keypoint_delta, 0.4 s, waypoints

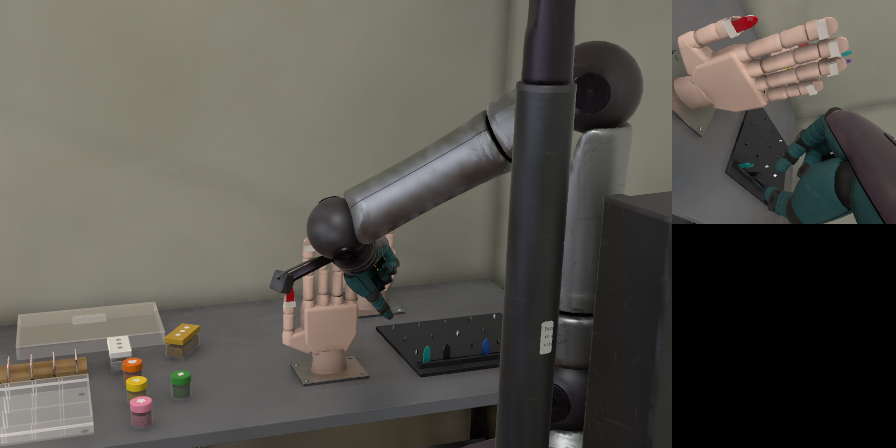R 72 463 1235, 50 83 24, -20 -16 97, 7, tips 15 31 124, 16 62 126, 6 44 74, -10 40 66, -21 39 60. Camera 616, 0 27 96, 100 -1 0

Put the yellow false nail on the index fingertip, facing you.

R650547565506499492505498501t500500500i500501499m500500499r500500499l500500500
